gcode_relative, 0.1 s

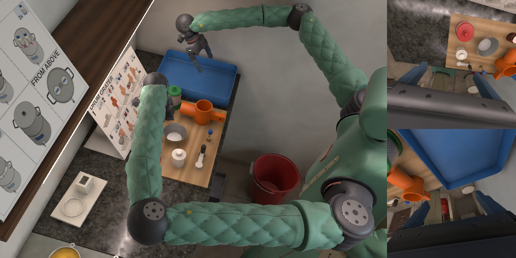R 764 -465 202, -57 -1 -82, -2 -100 2, 110. L 723 51 279, -21 -3 -98, 8 -100 1, 110. Camera 356 923 1389, 19 -63 -76, -91 -40 10

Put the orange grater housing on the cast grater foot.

T1 G91 G1 X-3.1 Y-8.1 Z-8.1 A0.3 B1.0 C0.2 S110.0
T2 G91 G1 X0.8 Y-22.3 Z-6.4 A0.0 B0.8 C0.3 S110.0
